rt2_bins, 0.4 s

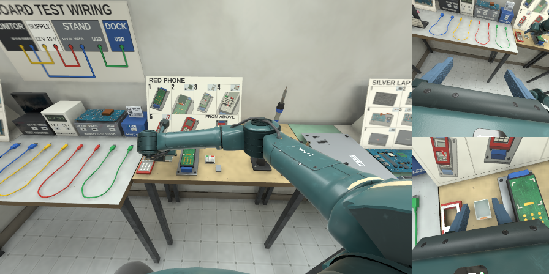R 612 -67 36, 59 -25 -77, -39 -92 0, 49. L 299 494 213, 79 -35 -50, -43 -90 -4, 110. Base. Head -22 38. Camera 109 -33 485, 73 -30 -61, -38 -93 0

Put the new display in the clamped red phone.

0 128 128 113 127 126 128 142 128 128 128 128 128 128 0 128 128 128 128 128
